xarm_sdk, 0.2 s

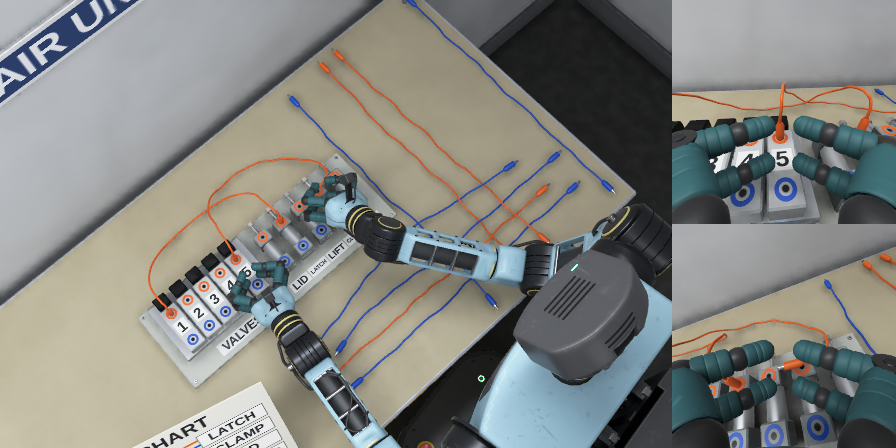R 616 -78 116, 87 -13 -47, -29 -91 -29, 13, tips 19 -15 109, 19 15 109, -19 14 109, -19 -14 109. L 619 138 101, 95 -25 -17, -25 -97 0, 13, tips 19 15 109, 19 -14 109, -19 -15 109, -19 15 109. Base. Camera 133 336 1703, 24 -22 -94, -77 -64 -4
right.set_servo_cartesian([616.3, -78.1, 116.3, -148.0, -56.4, -45.2])
right.set_gripper_position(102)
right.move_thumb(18.6, -14.9, 109.2)
right.move_index(18.6, 14.7, 109.0)
right.move_middle(-18.6, 14.5, 109.3)
right.move_ring(-18.6, -14.0, 108.6)
left.set_servo_cartesian([619.3, 138.2, 100.6, 179.2, -80.0, -13.9])
left.set_gripper_position(98)
left.move_thumb(18.6, 14.6, 109.4)
left.move_index(18.6, -14.4, 109.1)
left.move_middle(-18.6, -15.0, 109.3)
left.move_ring(-18.6, 15.1, 109.3)
base.move(0.0, 0.0, 0.0)

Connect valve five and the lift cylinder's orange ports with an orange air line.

right.set_servo_cartesian([607.8, -93.3, 116.5, -150.2, -47.6, -55.0])
right.set_gripper_position(106)
right.move_thumb(18.6, -14.9, 108.4)
right.move_index(18.6, 14.9, 108.6)
right.move_middle(-18.6, 15.2, 109.4)
right.move_ring(-18.6, -14.1, 108.4)
left.set_servo_cartesian([614.4, 137.8, 101.9, 179.3, -80.1, -14.0])
left.set_gripper_position(99)
left.move_index(18.6, -14.3, 109.2)
left.move_middle(-18.6, -15.1, 109.2)
left.move_ring(-18.6, 15.8, 109.6)
base.move(-0.1, 0.0, 0.0)
